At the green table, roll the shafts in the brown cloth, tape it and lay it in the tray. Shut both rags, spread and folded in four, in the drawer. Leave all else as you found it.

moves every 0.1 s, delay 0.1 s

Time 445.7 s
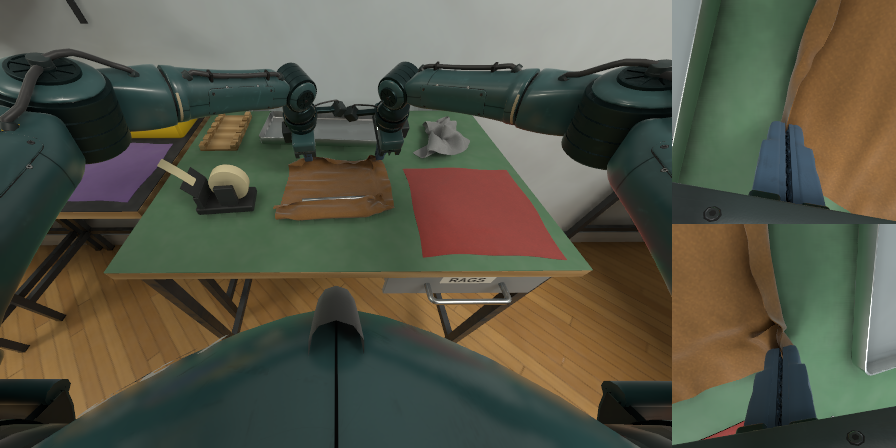C550 R531596390500593536491465593001e576532312 L483597387500593536509535407001e431530314 E500550

R500479489493500500500 L499478487492499500500
R500480488492500500500 L499478487492500500500
R499481487492500500500 L499479486493500500500
R500482485493500500500 L499480484493500500500
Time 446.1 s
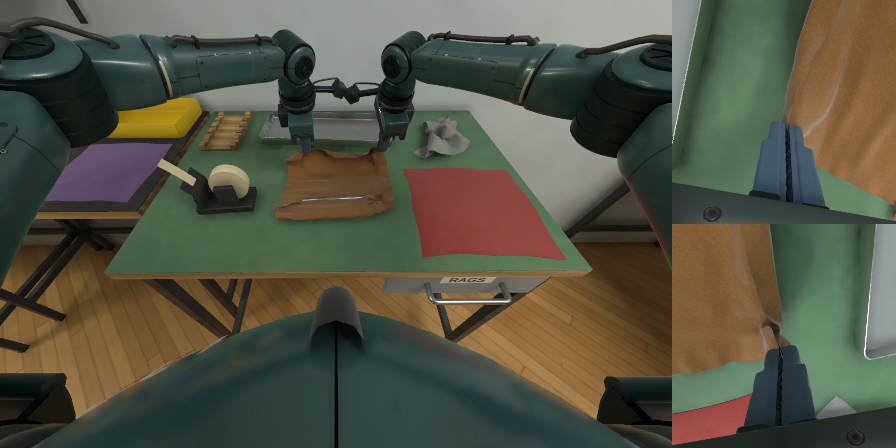C550 R530587385500597525491475596001e575528312 L482587382500597525509525404001e431525313 E500550

R500482484493500500500 L499481482492500500500
R500483482493500500500e502487497 L499482481492500500500
R499486481493500500500 L499485480493500500500
R500487480493500499500 L499486478494500500500
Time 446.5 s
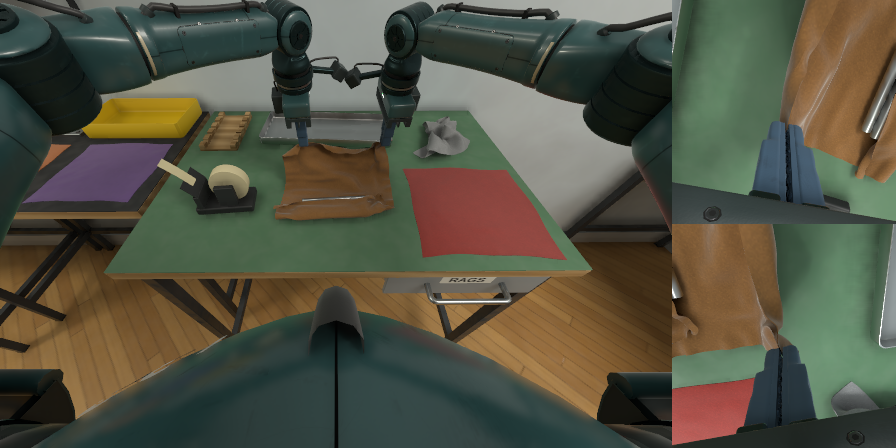C550 R530579378500599515491485598001e577523310 L482579374500599515509515401001e429521312 E500550

R500489479494500500500 L500488476494500500500e493489496
R500490477494500500500 L499490476494500501500
R500492476494500500500 L499492475494500501500
R499493477494500500500 L499493475494500500500
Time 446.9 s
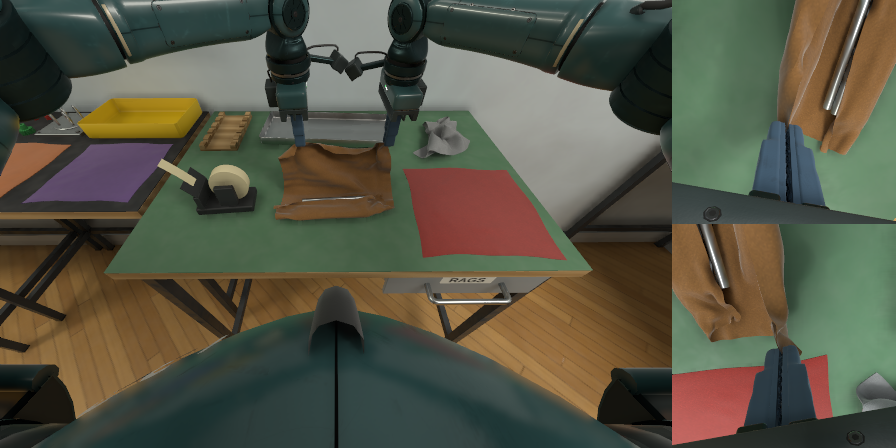C549 R530575368500600506491494599001e580521309 L481574364500600506509506401001e425518310 E500550

R499495477 L499495475
R500497476500500500500 L500497475500500500500
R500499477503500500500e517492491 L499499476502500500500e484492492
R500501477504500500500 L499501476504500500500
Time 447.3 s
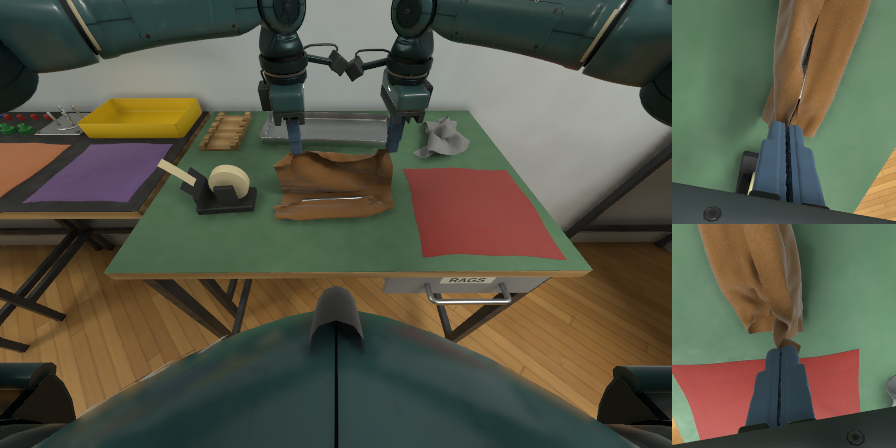C550 R530573358500600504491496599000e586519306 L481572353500600504509504400001e419515307 E500550

R499503478504500500500 L499503476505500500500
R500505478505500500500 L499505477505500500500
R500506479505500500500 L499507478504500500500
R500508479505500500500 L499509479505500500500
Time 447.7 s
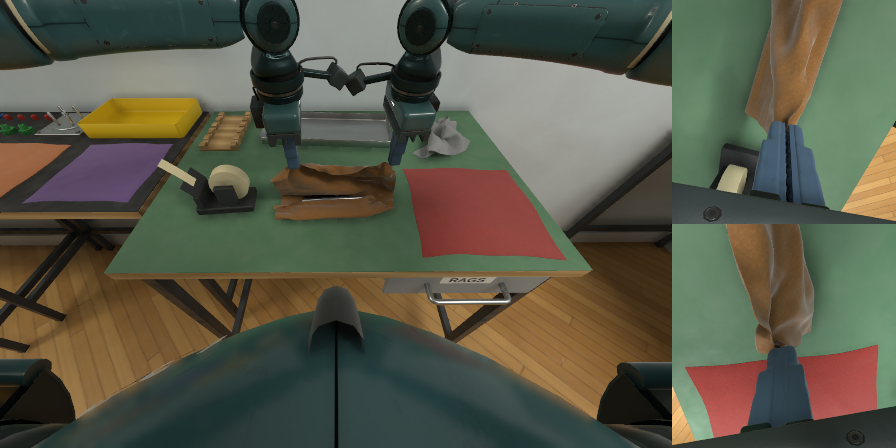C550 R529575348500599511491489599000e593518302 L481573343500599511509511401001e412514304 E500550

R500510481506500500500 L499511480506500500500
R500511483507500500500 L499512481506500500500e492498495
R500508489 L500508488e496497497
L501503496501500500500
